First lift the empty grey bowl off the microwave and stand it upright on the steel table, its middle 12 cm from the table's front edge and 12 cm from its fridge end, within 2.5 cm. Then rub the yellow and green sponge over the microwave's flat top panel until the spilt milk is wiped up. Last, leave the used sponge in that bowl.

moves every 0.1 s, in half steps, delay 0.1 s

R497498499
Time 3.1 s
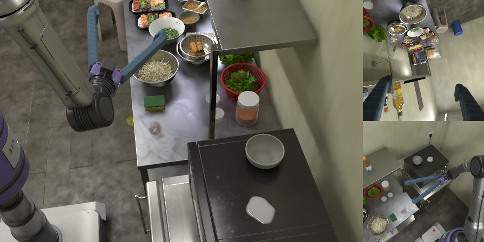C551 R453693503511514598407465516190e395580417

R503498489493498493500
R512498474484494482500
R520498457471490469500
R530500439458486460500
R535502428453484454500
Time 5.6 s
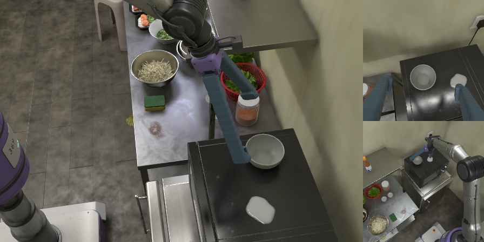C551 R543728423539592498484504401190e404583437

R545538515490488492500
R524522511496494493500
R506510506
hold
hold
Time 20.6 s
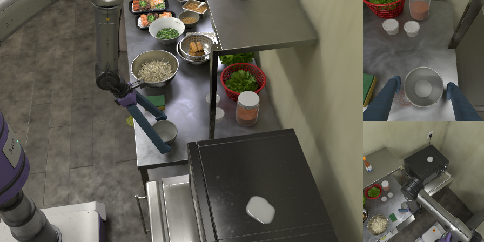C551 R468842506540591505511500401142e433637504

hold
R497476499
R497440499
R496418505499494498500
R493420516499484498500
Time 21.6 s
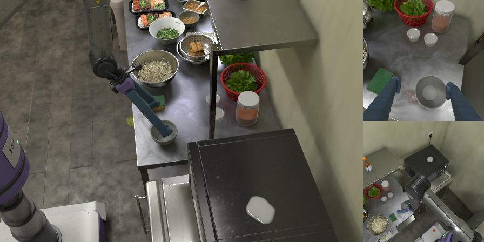C551 R466825516538591516541499409139e425620499

R489500542501464502500
R489500542501462502497
R490500544503462501500
R489500540503464501500
R489500540503464501500
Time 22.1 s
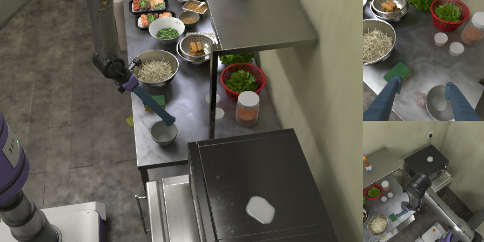C551 R463826527530591527569499427136e427620496

R489500542503462501496
R488500541503462501500
R489500542503464501500
R486502542503464501500
R489500542502464499500
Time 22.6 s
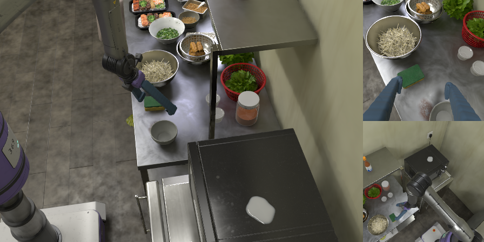C551 R460827539519591536589500455132e429622495

R488500541502464499500
R487500543501462502497
R489500542501462502500
R489500540500464500496
R487500539502466499500
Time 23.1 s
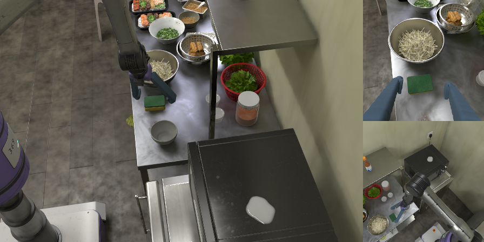C551 R458828550505591540599500487128e429625498

R488500533503470501500
R492498524501476502500
R495498515500486500500
R497496507502494499500
hold
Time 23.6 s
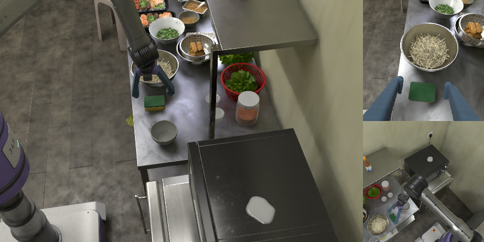C551 R456829556498591541600500506128e430627500

R499496498
hold
R497508499500500500497
R499528494
R499546494500500500496
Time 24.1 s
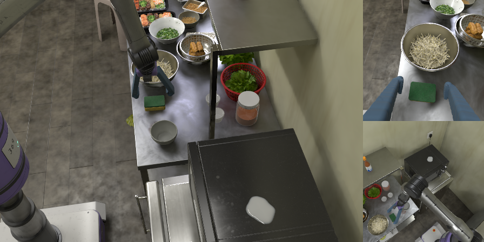C551 R456831555497591541600500506125e431630500

R500550496
R500544496
R499540494501498497500
R500528496
R501510497500500500500
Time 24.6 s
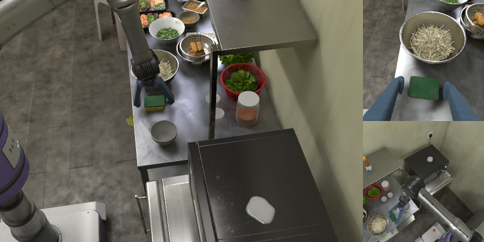C551 R456844554497591542600500507123e436641500

R499498498500502500497
hold
hold
hold
hold
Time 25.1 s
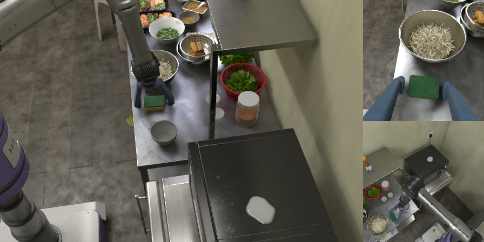C551 R456844554497591542600500506120e436641500

R498496501500500500460
R498498501500500500460
R497498499500500500463
hold
hold
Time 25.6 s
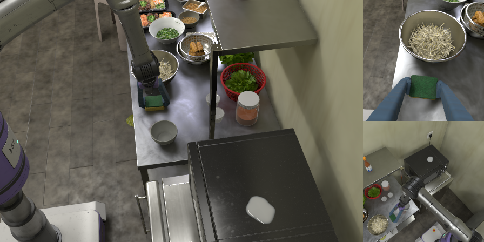C551 R456844554497591542600500506069e436641500

R500500500
R500482500
R497452499
R498428501500504500500
R502416503500514500500
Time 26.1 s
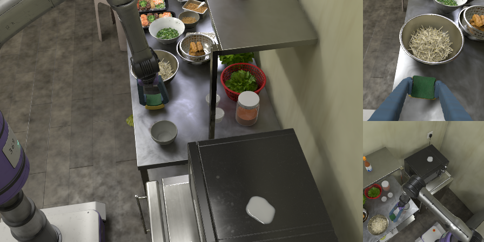C551 R456835554498591542600500505068e433633499

R506424506500518500500
R504442507498518501500
R502464503498514501500
R501484502
R500494500501502502500
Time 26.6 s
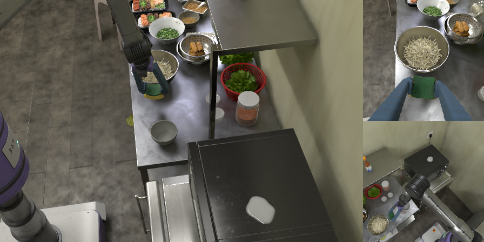C551 R458823555504591541600499491068e426621500

hold
R497498499
hold
R501488497500506500500
R505474492500518500500
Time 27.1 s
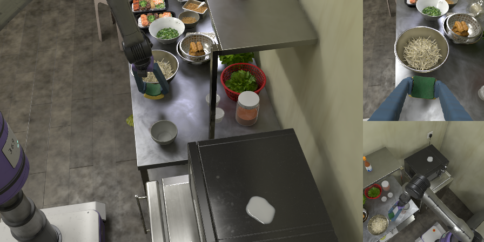C551 R458823555504591541600500491068e426621499

R504460488500530500500
R505454485500536500500
R508454483500536500500
R511454484499536498500
R508454483500538500500
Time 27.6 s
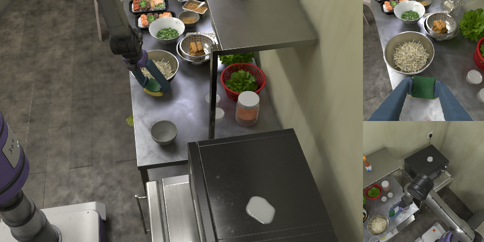C551 R460811551517591538591500459068e418609499

R507452484500538500500
R509452485500536500500
R508452483498536501500
R511450479497538499500
R510446475497538499500
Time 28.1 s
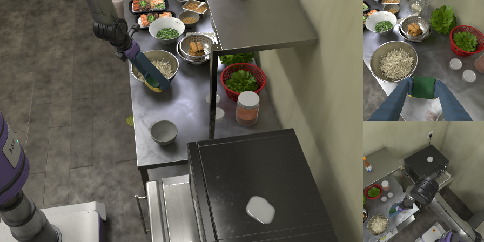C551 R463799546529591530571500430068e407598500

R513442464500536500500
R518434449500536500500
R520430433497532499500
R520430422497524499500
R523432415499518498500
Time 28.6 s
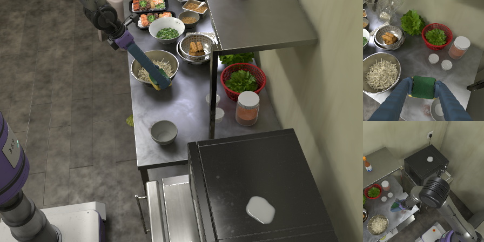C551 R468782532537591520548500412068e395584492

R525432409499516498500
R524432410498514501500
R524432410497514499500
R525432404497516499500
R525434404497516499500
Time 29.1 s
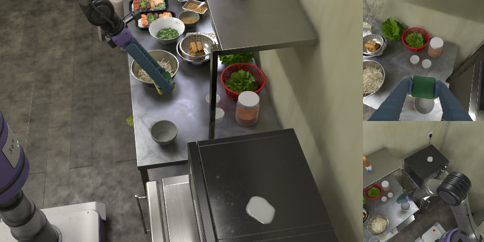C551 R475765509540591515535501406068e385572475

R527436403498516501500
R530440397500516500500
R534446392500518500500
R535452391499518498500
R540458390497518499500
